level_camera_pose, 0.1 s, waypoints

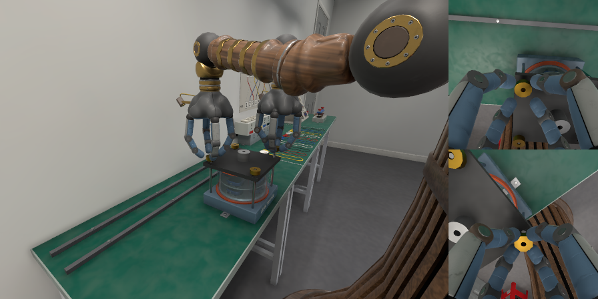R 169 214 628, 0 100 0, 90 0 -43, 22, tips 0 -20 179, 21 0 178, 0 22 179, -21 -1 179. L -39 219 584, 0 100 -1, -27 1 96, 39, tips 0 29 179, 29 -1 179, 0 -29 179, -29 0 179. Camera 1205, 0 34 94, 100 -1 0
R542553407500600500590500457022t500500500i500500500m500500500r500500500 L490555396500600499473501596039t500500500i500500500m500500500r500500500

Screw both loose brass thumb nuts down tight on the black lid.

R542557407500600500590500456008t500510494i486499493m500485492r514501492 L490557396500600500474500596038t500499500i498501500m500501500r502500500
